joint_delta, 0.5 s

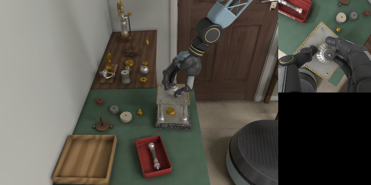R joints -46 26 -14 115 11 11 64, 654 387 186, 43 21 -88, 73 -65 20, 52, tips 0 -33 176, 30 10 173, 0 43 178, -30 38 179. Torso joints 509. Camera 512 1175 808, 28 -73 -62, -95 -30 -8

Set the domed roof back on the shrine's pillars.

R468458464491483554515530t500484500i500535505m500513500r500511499
